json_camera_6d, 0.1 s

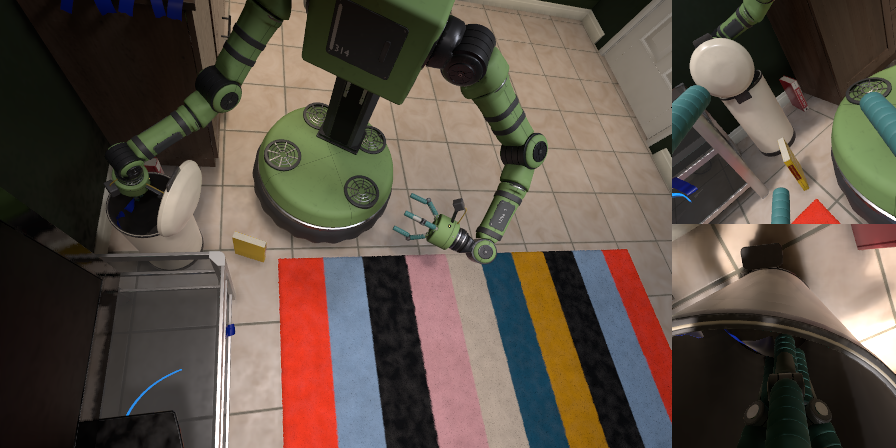R -588 -84 1007, -38 30 87, -17 -95 25, 3. L 178 -33 910, -89 -46 7, 45 -81 39, 102. Camera 1318, 21 -39 -90
{"right": {"position": [-0.588, -0.084, 1.007], "rotation": [-0.908, 0.054, -0.415, -0.171, -0.953, 0.251], "gripper": 0.003}, "left": {"position": [0.178, -0.033, 0.910], "rotation": [0.127, -0.377, -0.918, 0.445, -0.805, 0.392], "gripper": 0.102}}

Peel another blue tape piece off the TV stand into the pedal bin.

{"right": {"position": [-0.600, -0.084, 1.006], "rotation": [-0.914, -0.249, -0.320, 0.126, -0.925, 0.360], "gripper": 0.000}, "left": {"position": [0.178, -0.033, 0.910], "rotation": [0.127, -0.376, -0.918, 0.445, -0.805, 0.392], "gripper": 0.102}}
